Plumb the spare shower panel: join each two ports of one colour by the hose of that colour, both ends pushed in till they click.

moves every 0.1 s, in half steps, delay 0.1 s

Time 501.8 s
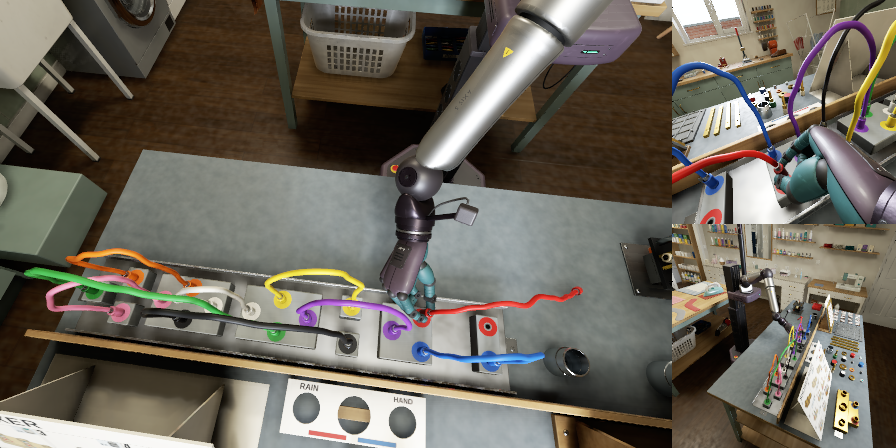C566 R542641269549569447427500432002t513535624i516558625m507545562r490543556l478542551e578541355

R504502501
R504506499
R506508499
R504510499
R504510499
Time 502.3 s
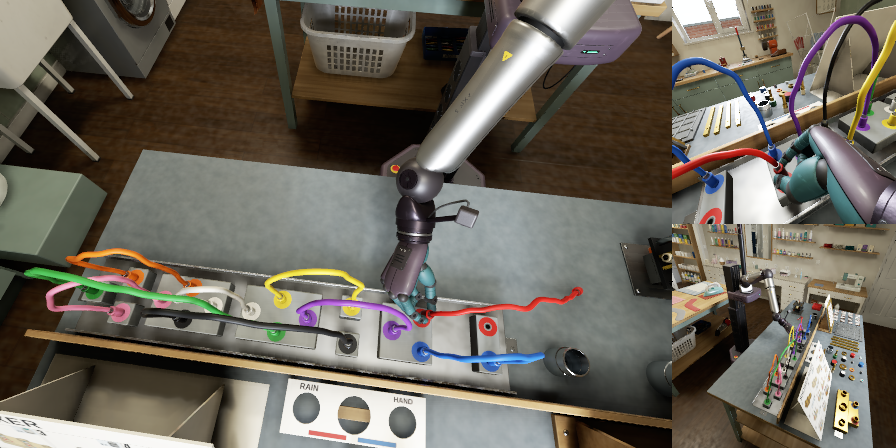C566 R543643269549569447427500432002t514535624i516558625m507545562r490543556l478542551e578541354

R502510500
R502508502
R502510502t511535482i507466481
R502508502
R502510502
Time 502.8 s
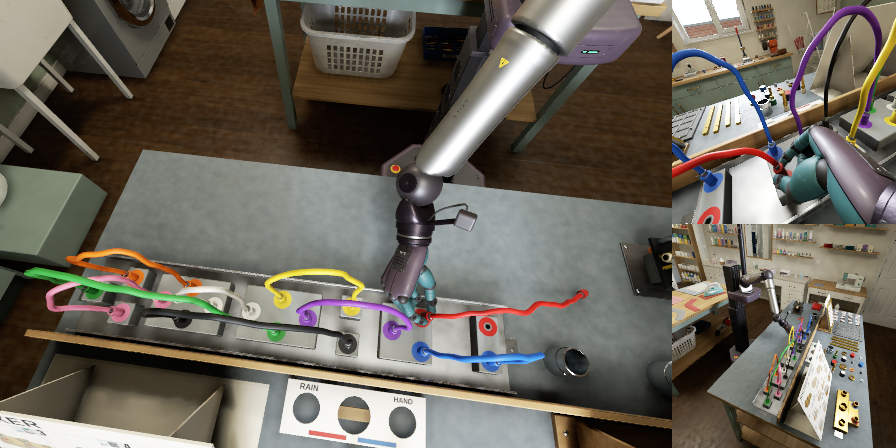C566 R543645268549569447427499432002t515535624i516558625m507545562r490543556l478542551e578543354

hold
hold
Rt500535483
hold
Rt496533483
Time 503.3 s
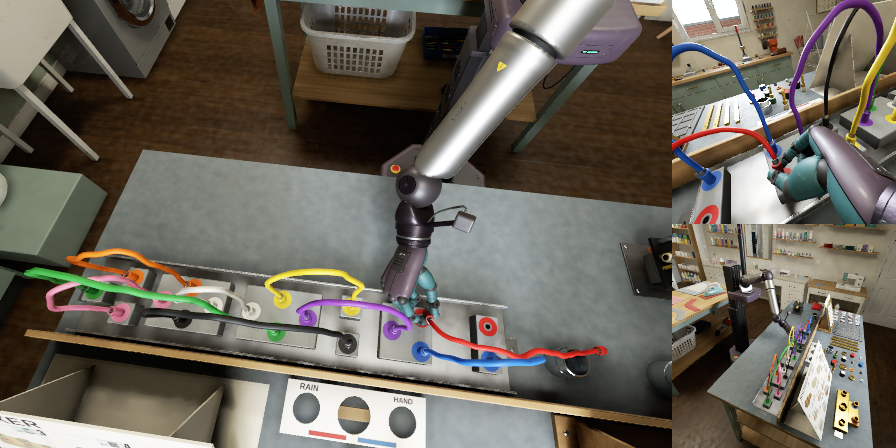C566 R543646269549569447427500432001t525536624i516558625m507545562r490543556l478542551e578544353

hold
Rt495533483
hold
hold
Rt495533483i507465480
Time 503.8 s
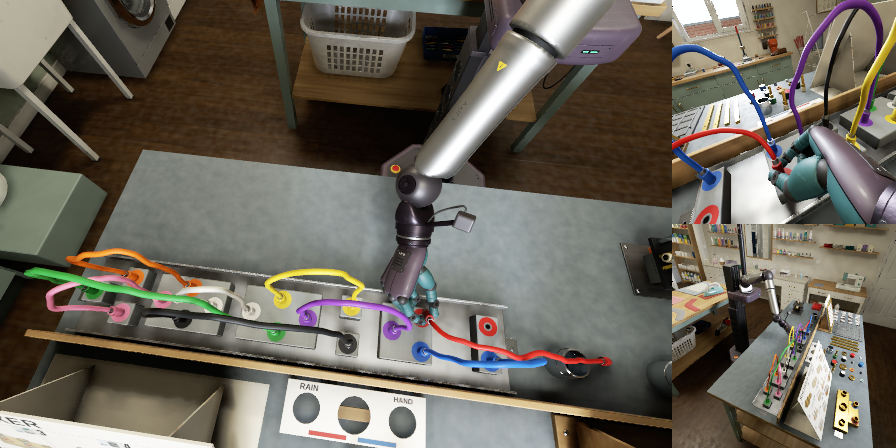C566 R543646269549569447427500432001t523536624i516558625m507545562r490543556l478542551e578544353

hold
hold
R502492502
R502486502t495534483
R502480502
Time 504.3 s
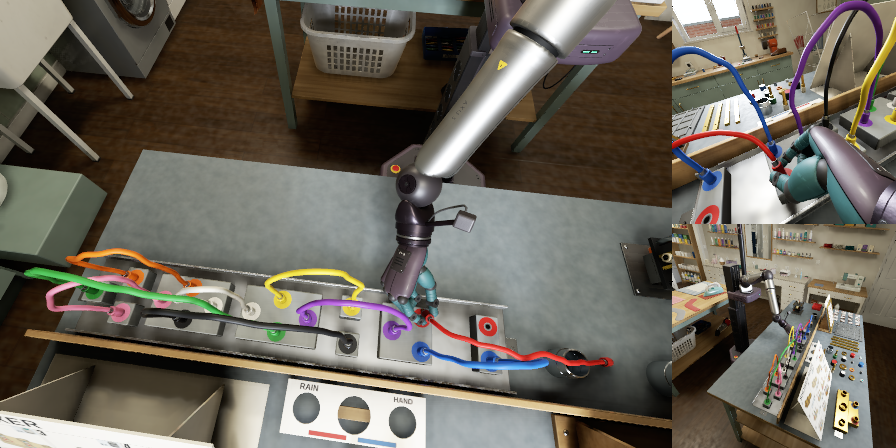C566 R543645269549569447427500432002t520535624i516558625m507545562r490543556l478542551e578544353

R500482502
R500486502t506534483
Rt513532485
Rt520532485
Rt521531486i505473483
